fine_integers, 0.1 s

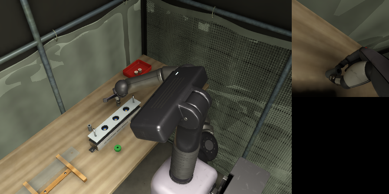R 579 -275 40, 0 0 -100, 84 -55 0, 5, tips 13 26 104, 13 51 105, 5 37 59, -8 34 53. Base. Camera -101 347 977, 44 -55 -71, -79 -62 -1
57949,-27459,4006,27624,14960,-20,530,1302,2599,10426,1298,5106,10518,539,3672,5912,-815,3377,5273,0,0,0

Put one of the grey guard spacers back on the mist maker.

56129,-27907,9962,26011,17634,-33,0,1373,3455,10197,1385,4319,10266,535,3664,5737,-815,3377,5134,0,4,0
